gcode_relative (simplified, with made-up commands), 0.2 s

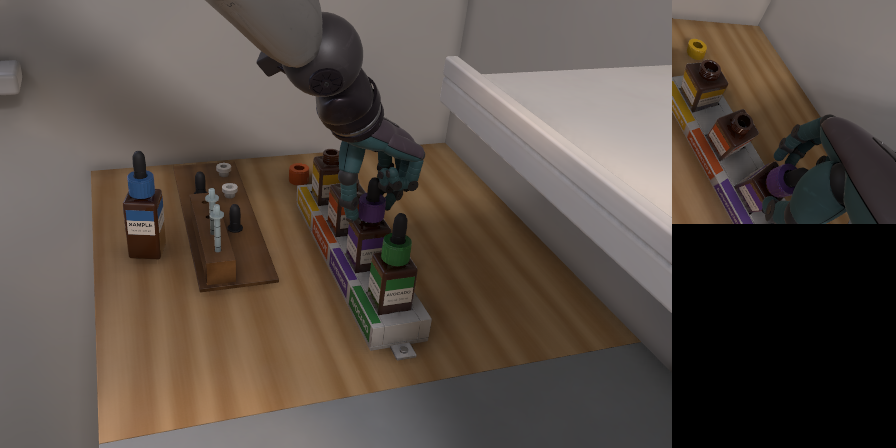R 539 -354 116, -2 0 -100, 99 -16 -2, 39, tips 15 20 124, 24 73 126, 7 73 125, -10 40 66, -21 39 60. Base. Camera -84 -709 534, 71 46 -53, 57 -82 7

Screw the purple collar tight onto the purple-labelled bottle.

G91 G1 X0.0 Y-1.0 Z0.3 A0.0 B0.0 C23.4 S38.7
